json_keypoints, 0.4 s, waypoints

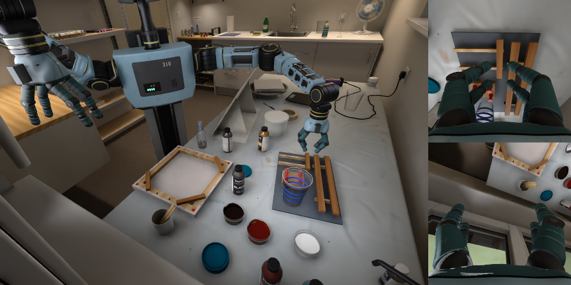R 511 -259 408, 0 0 -100, 50 87 0, 112, tips 19 -66 131, 19 66 131, -19 66 131, -19 -66 131. L 533 485 101, 1 0 -100, 64 77 1, 25, tips 19 21 131, 19 -21 131, -19 -21 131, -19 21 131. Base. Camera 1018 -87 602, -78 27 -57, 36 93 -6
{"right": {"points": [511.5, -259.2, 528.1, 478.3, -316.0, 408.1, 544.2, -202.0, 408.1], "thumb": [18.6, -65.9, 131.2], "index": [18.6, 65.7, 131.2], "middle": [-18.6, 65.7, 131.2], "ring": [-18.6, -65.7, 131.2]}, "left": {"points": [531.1, 484.7, 220.8, 547.0, 502.6, 101.1, 518.2, 467.6, 100.6], "thumb": [18.7, 20.8, 130.8], "index": [18.6, -20.8, 130.6], "middle": [-18.6, -20.7, 130.8], "ring": [-18.6, 20.9, 131.1]}, "base": [0.0, 0.0, 0.000]}

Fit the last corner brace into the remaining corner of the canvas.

{"right": {"points": [511.7, -259.3, 528.0, 478.4, -316.0, 408.0, 544.4, -202.0, 408.1]}, "left": {"points": [529.5, 480.0, 157.4, 545.3, 497.8, 37.6, 516.8, 463.1, 37.1], "thumb": [18.7, 20.8, 130.3], "index": [18.6, -20.3, 130.5], "middle": [-18.6, -20.8, 130.8], "ring": [-18.6, 20.6, 131.0]}}
